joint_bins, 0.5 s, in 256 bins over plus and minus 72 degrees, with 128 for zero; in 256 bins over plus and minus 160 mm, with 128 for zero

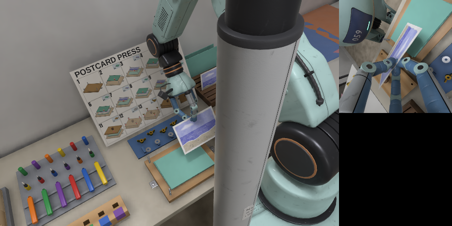R joints -11 39 107 2 67 3, 323 74 934, -59 -7 -80, 80 9 -60, 0, tips 0 -7 147, 5 5 147, -6 5 146. Torso joints 319. Base. Camera -150 318 1559, 63 -22 -75, -42 -90 -8

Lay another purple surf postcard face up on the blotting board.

115 145 116 138 134 135 0 128 128 128 128 128 128 128 128 128 128 128 128 128
